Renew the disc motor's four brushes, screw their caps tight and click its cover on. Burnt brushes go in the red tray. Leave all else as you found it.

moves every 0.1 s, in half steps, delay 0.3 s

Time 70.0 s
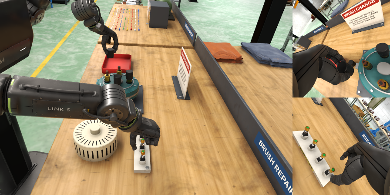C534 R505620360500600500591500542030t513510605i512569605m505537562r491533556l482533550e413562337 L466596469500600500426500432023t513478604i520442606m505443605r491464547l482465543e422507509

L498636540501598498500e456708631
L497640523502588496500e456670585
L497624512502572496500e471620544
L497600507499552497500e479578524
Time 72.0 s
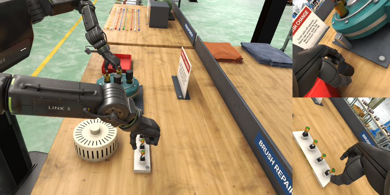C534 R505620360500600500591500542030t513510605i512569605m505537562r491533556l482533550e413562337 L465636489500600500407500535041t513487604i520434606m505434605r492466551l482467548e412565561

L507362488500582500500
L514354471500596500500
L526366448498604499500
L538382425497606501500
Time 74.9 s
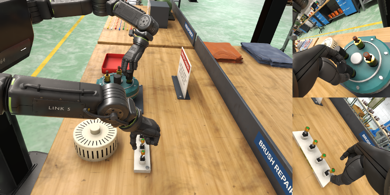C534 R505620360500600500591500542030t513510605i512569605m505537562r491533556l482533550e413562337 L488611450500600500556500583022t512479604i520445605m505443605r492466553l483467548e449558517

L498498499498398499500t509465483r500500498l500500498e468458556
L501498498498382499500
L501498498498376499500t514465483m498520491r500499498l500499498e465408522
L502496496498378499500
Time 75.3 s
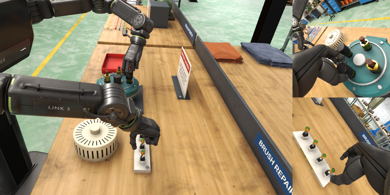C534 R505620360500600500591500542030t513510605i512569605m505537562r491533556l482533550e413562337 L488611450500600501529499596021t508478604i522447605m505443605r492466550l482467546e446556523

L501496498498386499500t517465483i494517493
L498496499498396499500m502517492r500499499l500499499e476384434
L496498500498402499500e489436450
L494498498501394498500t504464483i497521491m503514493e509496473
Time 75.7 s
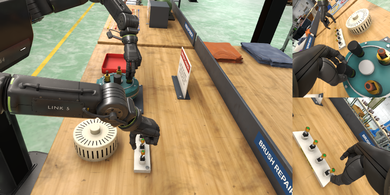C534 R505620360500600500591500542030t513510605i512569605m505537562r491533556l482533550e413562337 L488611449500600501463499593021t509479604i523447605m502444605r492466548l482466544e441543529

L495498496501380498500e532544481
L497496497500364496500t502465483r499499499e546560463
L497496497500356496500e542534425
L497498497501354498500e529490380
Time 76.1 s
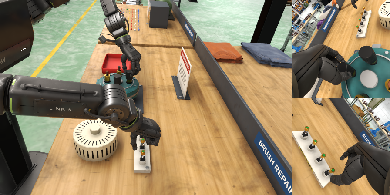C534 R506620360500600500591500542030t513510605i512569605m505537562r491533556l482533550e413562337 L488611449498600501418498557021t517478604i520444606m504445605r492465547l482465543e438530521

L497498497503354499500e506452344
L499496497503354499500e498456339
L500498500503354499500t505467485m499517492e488470341
L499496497501382498500t503483495i496510497m500509497e486486373
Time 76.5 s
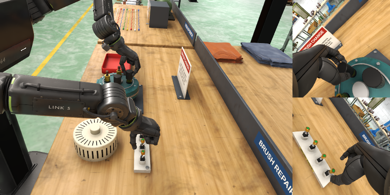C534 R505620361500600500591500542030t513510605i512569605m505537562r491533556l482533550e413562337 L488610449499600499402499481021t514478604i523446605m505444605r491464547l482465543e444535512

L499496497501428498500t501500500i500499500m501500500
Lt501501500m500499500
Lt502501500i501499500m500499500
L497498501502528501500t501502500i500498500m500499500
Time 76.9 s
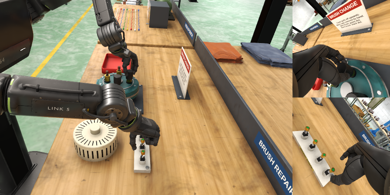C534 R505620360500600500591500542030t513510605i512569605m505537562r491533556l482533550e413562337 L488610449500600500445499416022t513479604i522446605m505444605r491464547l482465543e443528487

L497500501502574501500t500503500i500497500m500498500
L497498503500614500500t500506500i499494500m500494499r500500501l501502502e495482585
L494498504499636502500t499504500i498495500m500494499r500502505l500501504e504504625
L492500503499644502500t499502500m500498500r500501504e515546662
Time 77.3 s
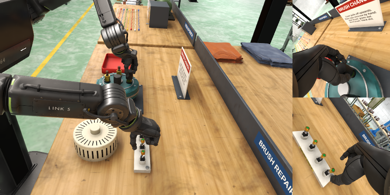C534 R505620360500600500591500542030t513510605i512569605m505537562r491533556l482533550e413562337 L489610449500600500454500411027t514481604i523443605m505440606r491464547l482465543e442528483

L495500502498646499500t499500500i498499500m500501500r500501506l500500502e515582677
L498498504498644499500m500502500l500500501e502588666
L500498504498644499500r500501504l500500501e489584641
L498498506498640499500r500500502
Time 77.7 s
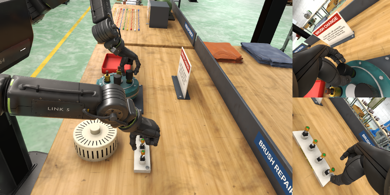C534 R505620360500600500591500542030t513510605i512569605m505537562r491533556l482533550e413562337 L488610449499600500412499452037t513485604i522438605m505435605r491465550l482467545e442527501

L498498504498634499500l501500501
L501496503496626498500l501500501
L504496502496624498500l500500501e507588535
L502498501494624500500l500500501
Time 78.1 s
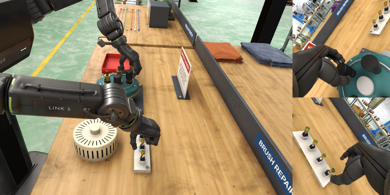C534 R505620360500600500591500542030t513510605i512569605m505537562r491533556l482533550e413562337 L488610449498600501405498532036t513485604i520437605m505436605r491466555l481467547e441540525

L501500503496630500500l500500501
L499498502496638500500t500498500i500503500m500502500l501501502
L498498499496644500500t500495500i500505500m500505500
L494498498496642500500i500505500e547532398
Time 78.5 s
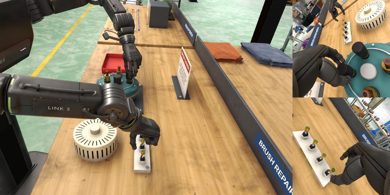C534 R505620360500600500591500542030t513510605i512569605m505537562r491533556l482533550e413562337 L488610449500600502452498587036t513485604i520437605m505436605r491466555l482467548e441552532

L494498498497606501500t500496500i500504500m500505500
L496496498497554501500t500499500i500501500m500501500e518488447
L497498501500480500500t500492499i499505499m500504499r500500499l500500499
L497498503503418499500t502477493i498511496m499509496r500500497l500500498
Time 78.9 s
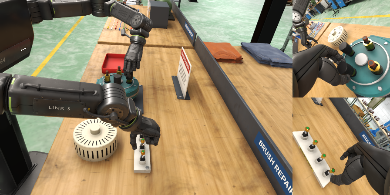C534 R505620360500600500591500542030t513510605i512569605m505537562r491533556l482533550e413562337 L488610450500600501536499593029t513482604i520441606m505440605r491466555l482468550e448563523

L497498503503378499500t504465485i498518494m499515493
L497496501500362500500i498518494m499515493l501500498
L497496501498362499500t505467485i497520493m500517493r500500498l501499498e462440555
L496496498496370498500t505470487i497518494m500515494r500500498
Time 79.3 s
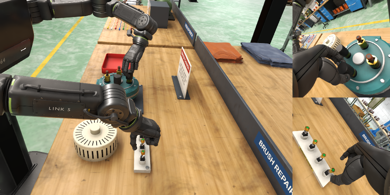C534 R505620360500600500591500542030t513510605i512569605m505537562r491533556l482533550e412562337 L488610449500600501542499591024t512480604i520443605m505443605r491466554l482468549e448560521

L496496498496376498500t504476491i497514496m500511496r500500498l500500498
L496498498496380498500t503483495i498510497m500508497r500500498l500500498e492446488
L496498498497378497500t503488497i498508498m501505498r500500498
L498496499499370497500t503491498i499506499m501504499r500499498l500499498
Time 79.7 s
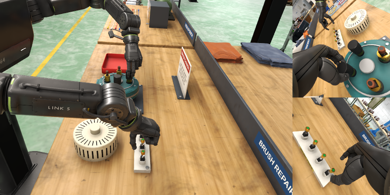C534 R505620360500600500591500542030t513510605i512569605m505537562r491533556l482533550e413562337 L488610450499600502467498594022t512478604i521443605m505444604r492466552l483467547e441552531

L498496499499362497500t503494499i499505499m500503500r500499498
L498496499499356497500t503495499i499505499m500503500e532470398
L497498497502354496500t503492499i499506499m500505499r500499499l500499500e525446367
L496498498503354497500t504487497i499508498m500507498l500499500e510422337
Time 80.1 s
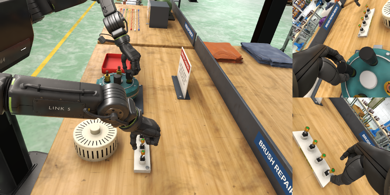C534 R505620360500600500591500542030t513510605i512569605m505537562r491533556l482533550e413562337 L488610449498600501414498551024t511479604i520443605m505443605r492466549l482467544e441544529

L496496498503354497500t504483495i498510497m500508497e494420322
L498496499503354497500r500499499l500500499e487444328
L498496499503364499500t503489498i499506499m500505499e481466343
L498496499503404499500t501497500i500502500m500501500r500501500l500500501
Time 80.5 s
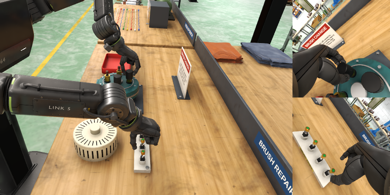C534 R505620360500600500591500542030t513510605i512569605m505537562r491533556l482533550e413562337 L488610449499600499404498472024t512480604i520443605m505443605r492465548l482465544e445536510

L498496499502458501500t500501500i501499500m500499500r500501501l500500501e488490441
L498498499500532500500t500501500i500499500m500499500
L497498501500590500500t501502500i500498500m500499500e494482556
L496498500500626500500t501502500i500497500m500498500e500492604
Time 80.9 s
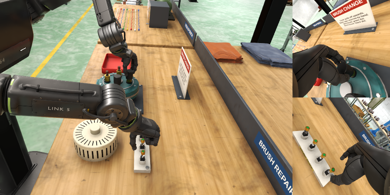C534 R505620360500600500591500542030t513510605i512569605m505537562r491533556l482533550e413562337 L488610449500600500450500413025t511480604i520443606m505443605r492464547l481465543e442528486

L493498501500640500500t500504500i500496500m500496500e511528645
L496498500499644502500t500503500i500496500e517568672
L497498503498646499500r500500502l500500501e509588675
L500498504498646499500t501500500r500500503l501502503e496590654
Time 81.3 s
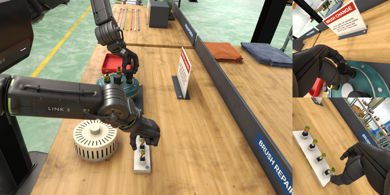C534 R505620360500600500591500542030t513510605i512569605m505537562r491533556l482533550e413562337 L488610449500600500424500435029t512482604i520441606m505440606r492465548l481465544e441525491

L500498506499644497500r500501503l501502503
L498498504498636499500r500500502l500500502
L498498504498630499500r500500502l500500501
L502498501496624498500r500500502l500500501e501576544
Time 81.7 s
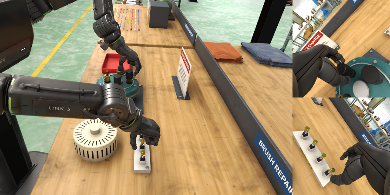C534 R505620360500600500591500542030t513510605i512569605m505537562r491533556l482533550e413562337 L488610449498600500401498512036t512485604i520437606m505437606r492465550l481466545e442536518

L504498500496624498500l500500501e514608528
L504498502496628500500r500500502l500500501
L501498503495636502500l500500501
L497498501495642502500t500495500i499506500m500506500r500501502l501501502
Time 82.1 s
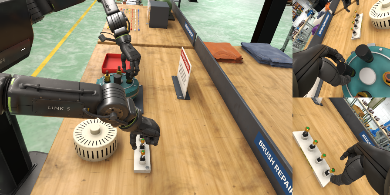C534 R505620360500600500591500542030t513510605i512569605m505537562r491533556l482533550e413562337 L488610449499600502437498577035t512484604i520437606m505437606r492465553l482467547e440545530

L494498498495646502500e546540405
L494498498496626500500t500495500i500506500e542512400
L494496498497582501500t500497499i500503499m500502499
Lt501484496i499508498m500507497r500500498l500499499
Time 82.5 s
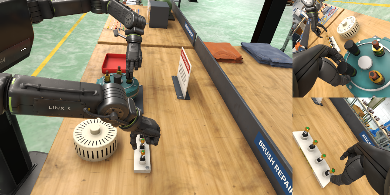C534 R505620360500600500591500542030t513510605i512569605m505537562r491533556l482533550e413562337 L489610450500600502507498600033t513483604i520438606m505438606r492466555l482467549e445561528

Lt502471489i498513495m499513494l500500498
Lt503464484i498516494m499515493r500500497
Lt503468486i498514495m500513494l501500498
L498498499501496498500t502475491i499512497m501511496r500500498l501499498
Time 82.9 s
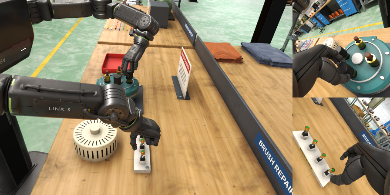C534 R505620360500600500591500542030t513510605i512569605m505537562r491533556l482533550e413562337 L488610449499600500557501582026t513481604i520442605m505443605r492466555l482468550e450562517

L498498499501458498500t501476492r500500498
L497498501501414498500t501479493i499510497m500509497r500500498l500500498e475482565
L497498501501376498500t500484495i498508498m499507498r500500498l500500498
L497498501498362499500t501488497i499506499m499505499r500500498e456448579
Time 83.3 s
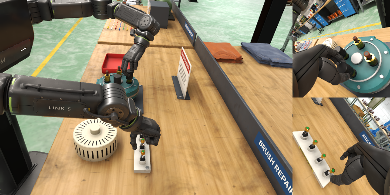C534 R505620360500600500591500542030t513510605i512569605m505537562r491533556l482533550e412562337 L488610449499600500559500581023t513478604i520443605m505444604r492466552l483467547e450562516

L497498501498362499500t501491498i499504499m500504499r500500498l500499498
L498498499496366498500t501494499m500503500r500499498
L496498500496372498500t501495499i499503499m500502499r499499499e479428504
L496498500496376498500t501492498i499504499m500504499r499498500l500499500e492458492
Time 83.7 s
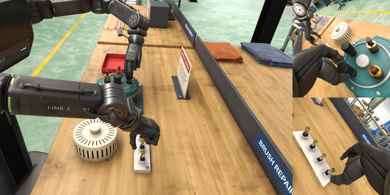C534 R505620360500600500591500542030t513510605i512569605m505537562r491533556l482533550e412562337 L488610449500600502505498600024t512479604i520443605m505443605r492466550l482467545e444557528

L496498498496376498500t502486497i499506499m500506498
L498498499498368499500t504479493i498511497m500511496
L498496499499360497500t505475491i498513496m500514495r500499499
L499496497499356497500t505476492m499513495e532466397
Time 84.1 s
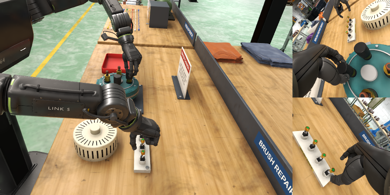C534 R505620360500600500591500542030t513510605i512569605m505537562r491533556l482533550e413562337 L488610449500600502443498582025t512480604i520443605m505442605r492466548l482466543e440546531

L499496497501354498500t504478493l500500499e523434362
L498498499503354499500t505480493i498511497m499510496r500500499e506412331
L497496501503352499500t505484495i498508498m500508497e488412315
L497496501503352497500t504488497i499506499m501506498e485444324
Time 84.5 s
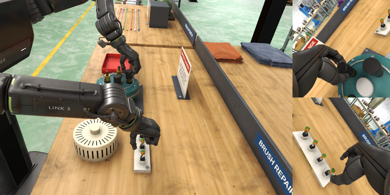C534 R505620360500600500591500542030t513510605i512569605m505537562r491533556l482533550e413562337 L488610449499600500401499511023t511478604i520443605m505443605r491464548l482465544e444543522

L498496499503366497500t502492498i499504499m501503499e482470347
L498496499503408499500t499498500i500501500m500501500
L498496499502464501500t499500500i500499500m499500500
L498496499500534500500t500501500i500499500m499499500e490484504
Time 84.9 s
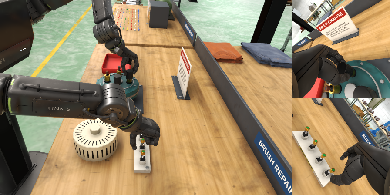C534 R505620360500600500591500542030t513510605i512569605m505537562r491533556l482533550e413562337 L488610449499600499425499434024t513479604i520443605m505443605r491464547l482465543e443529495

L496498500499588502500t501501500i500498500m500499500e494482556
L495498502500620500500t501502500i500497500m500498500e497488594
L493500501499632502500t501504500i500496500m500496500r500500501l500500501e510520632
L496500500500636500500m501496500r500503503l500501503e517560661
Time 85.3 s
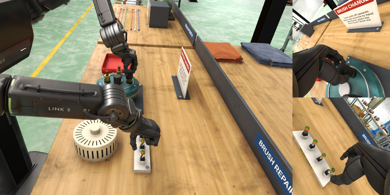C534 R505620360500600500591500542030t513510605i512569605m505537562r491533556l482533550e413562337 L489610449500600500449500414027t511481604i520442605m504441605r491464547l482465543e442527484

L497500501500638500500t501502500r500502505l501502504e514588668
L500498504498638499500i500499500m501499500r500501503l501501504e500592656
L500498506498636499500r500500502l500500503e487580629
L498498506498634499500r500500502l500500502
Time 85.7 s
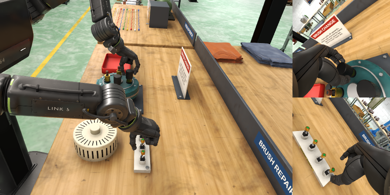C534 R505620360500600500591500542030t513510605i512569605m505537562r491533556l482533550e413562337 L488610449499600500409499459033t512484604i520438605m504438605r492464548l482465543e442528503

L498498504498630499500
L502498501496626498500r500500502l500500501e495560548
L504496500496622498500r500500502l500500501
L504498502496624500500
